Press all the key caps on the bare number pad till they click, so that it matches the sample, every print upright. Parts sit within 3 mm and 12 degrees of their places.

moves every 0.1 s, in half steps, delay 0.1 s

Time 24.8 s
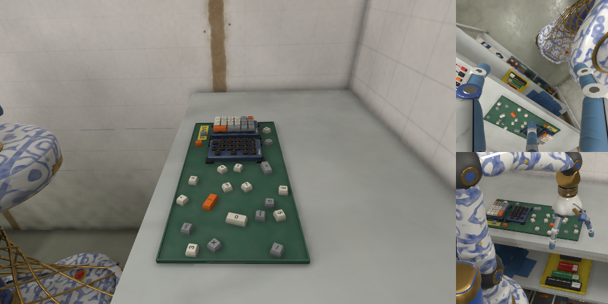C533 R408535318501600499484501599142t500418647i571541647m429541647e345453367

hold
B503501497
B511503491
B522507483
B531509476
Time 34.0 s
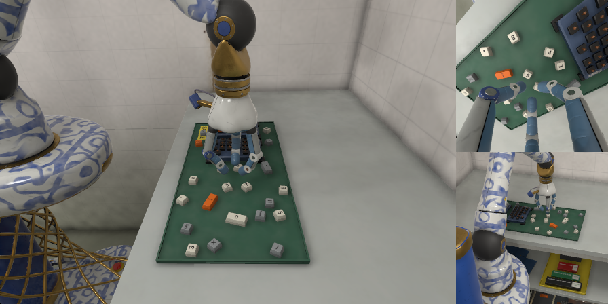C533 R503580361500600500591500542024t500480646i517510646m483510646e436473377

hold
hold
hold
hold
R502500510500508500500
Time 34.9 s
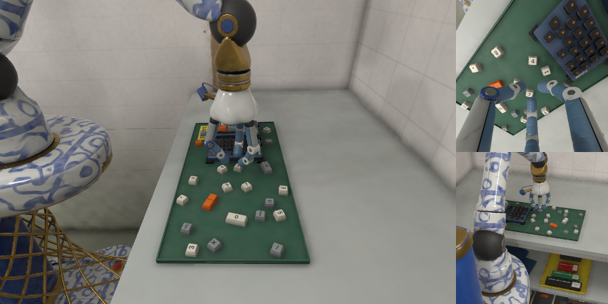C533 R504580371500600500599500516024t500480646i517510646m483510646e436473383

R509500590500574500500
R509500588500572498500
R507498574500562498500
R504500552500544500500
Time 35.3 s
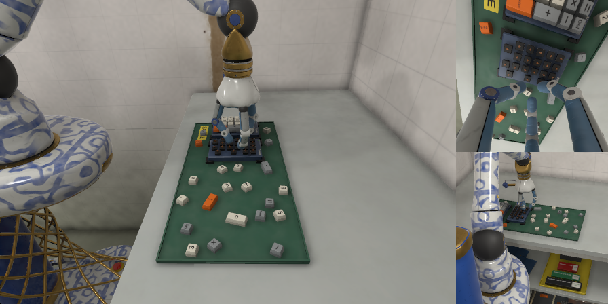C533 R506580389500600500593500464024t500480646i517510646m483510646e436475395

R503500530500526500500
R501500514
hold
hold
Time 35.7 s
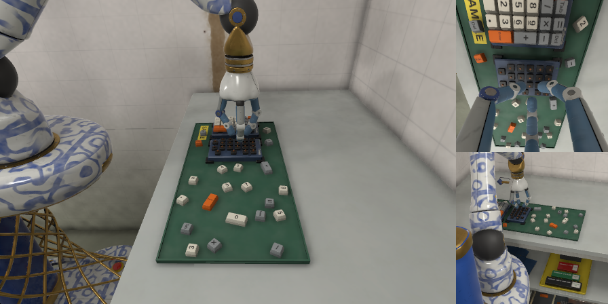C533 R506580394500600500589500454024t500480646i517510646m483510646e436476398

hold
R499498513500504500500
R496498528500508500500e494502520
R493500549500510500500e490502529
R490502562500514500500e489502531
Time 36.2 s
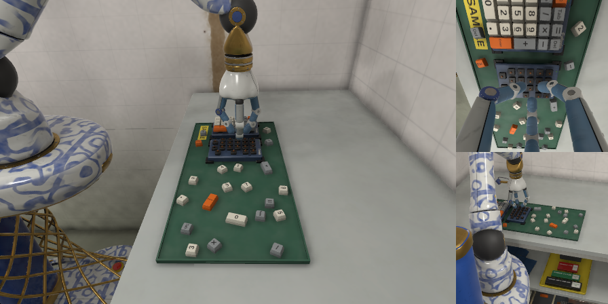C533 R505580398500600500587500450024t500480646i517510646m483510646e435477401

R492502553500512500500e490502527
R494500536500508500500
R498500517
hold
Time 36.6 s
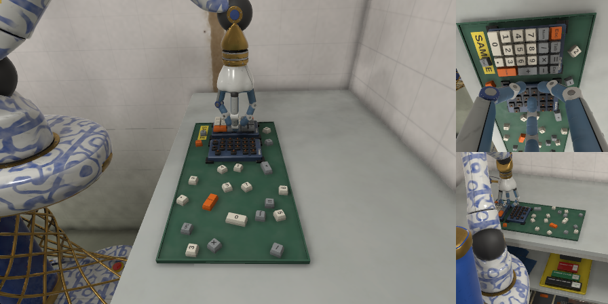C533 R504580408500600500583500444024t500480646i517510646m483510646e433477406

hold
hold
R503498487500504500500
R508500471500510500500
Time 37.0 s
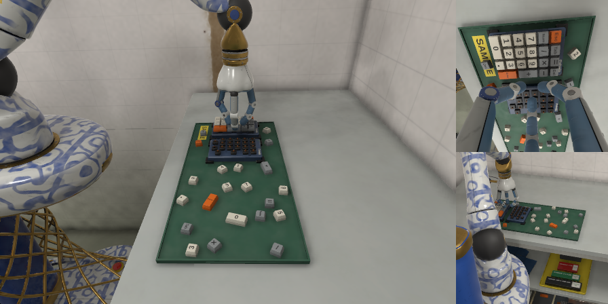C533 R504580407500600500582500443024t500480646i517510646m483510646e433477405

R514500445502520500500
R518500422500530498500
R525498397500538498500
R528498384500544500500
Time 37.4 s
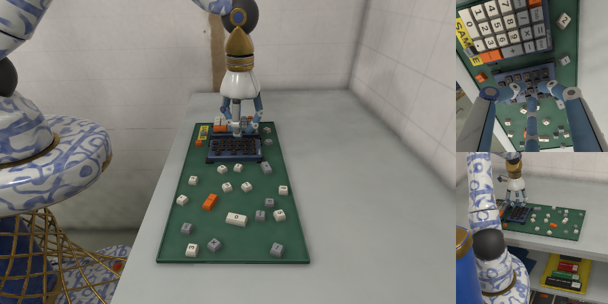C533 R508580391500600500568500427024t500480646i517510646m483510646e437478400

R529500380500546500500
R529500380500544500500
R529500382500544500500
R530500384498544499500
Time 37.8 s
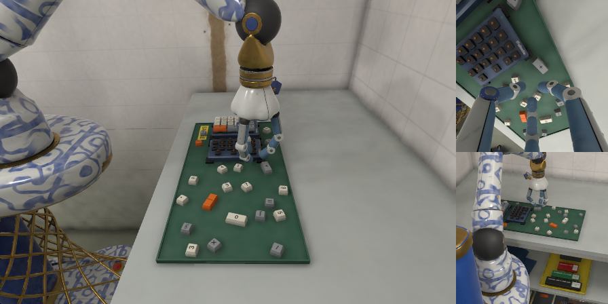C533 R515580364499600501539501408024t500480646i517510646m483510646e445484389

R524504404498536499500
R517508426500528498500
R510518454500518498500
R505528478500508498500
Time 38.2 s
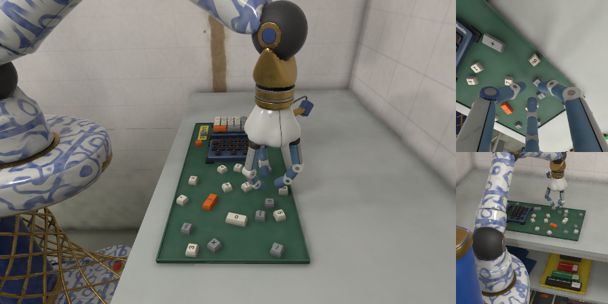C533 R519583348499600501518501402024t500480646i517510646m483510646e451490381

R502524491
R499516496
R500506500
R500502502
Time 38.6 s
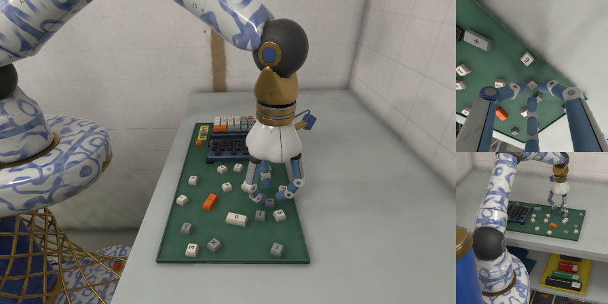C533 R519587346500600500517500401024t500480646i517510646m483510646e452492380

hold
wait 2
R500502500
R500504500500502500500
R500508500e504508509
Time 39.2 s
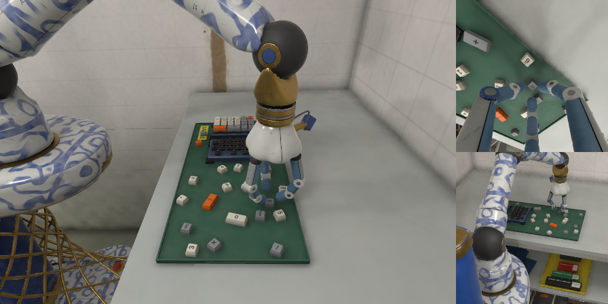C533 R519587346500600500516500401024t500480646i517510646m483510646e452492380

R498510500e504510509
R498512500e502506501
R500510500
R500510500
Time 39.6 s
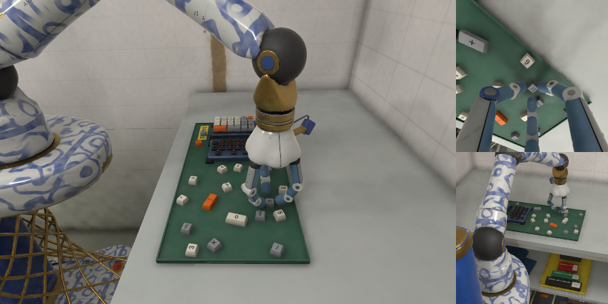C533 R519590347500600500516500401024t500480646i517510646m483510646e453494381

R500508500
R500504500
R500504500
R500504500
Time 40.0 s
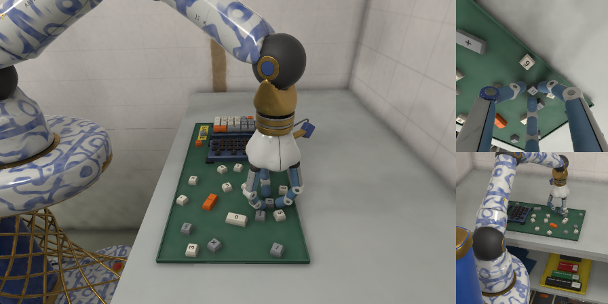C533 R519591347500600500516500401024t500480646i517510646m483510646e454494381

R500504500
R500504500
R500504498
R500504498
R500500500
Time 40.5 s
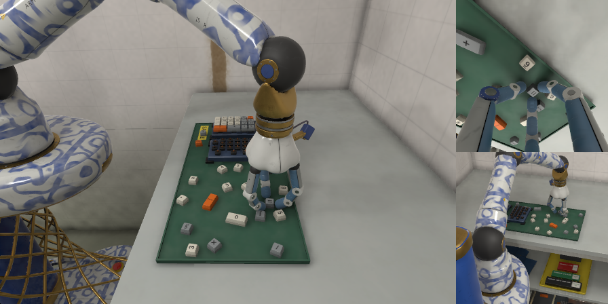C533 R519592347500600501516501401024t500480646i517510646m483510646e454494381

hold
Rt500500501
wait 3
R500498498498500500500
R499498496
R500498498
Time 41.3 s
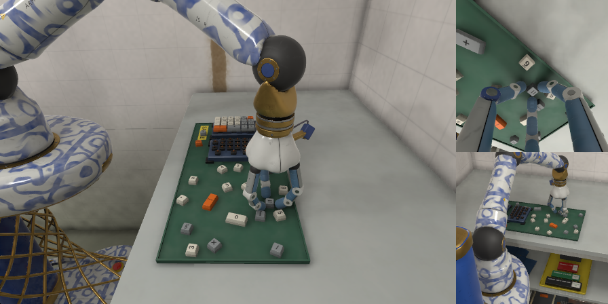C533 R519591346500600500516500401024t500480647i517510646m483510646e454494381

hold
Rt500500499
hold
Rt500504500i499499501m501499501
R500500498t500505500i497498500m503498500
R499500496i496498500m504498500
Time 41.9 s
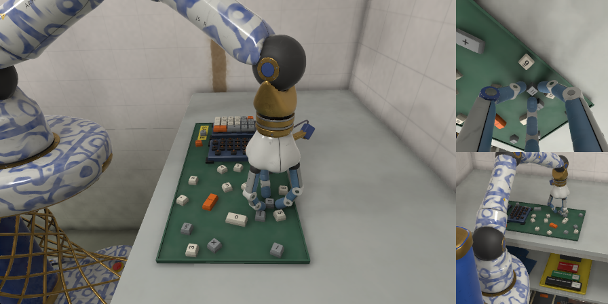C533 R519591346500600500516500401022t500482647i517510647m483510647e454494381

Rt500505500i495497500m505497500
Rt500505500
Rt500501499i498499499m502499499
Rt500503498i495498497m505497497
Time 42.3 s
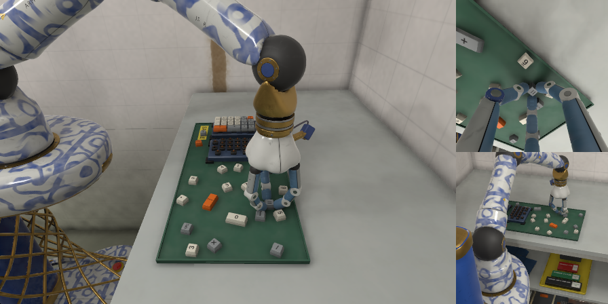C533 R519591346500600500516500401016t500485647i514508647m486508647e454494381

hold
Ri496498498m504498498
hold
R500496500
R500490500
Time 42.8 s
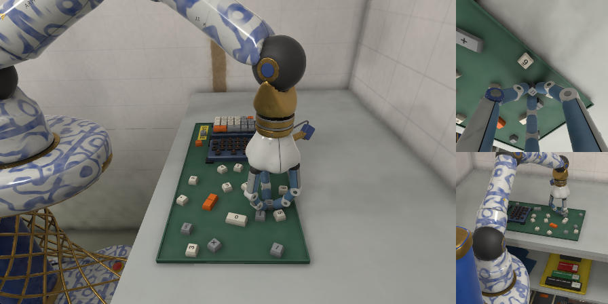C533 R519591346500600500516500401015t500486647i514508647m486508647e454494381

R500482500
R500474502
R499472504500496502500
R498476511500490502500
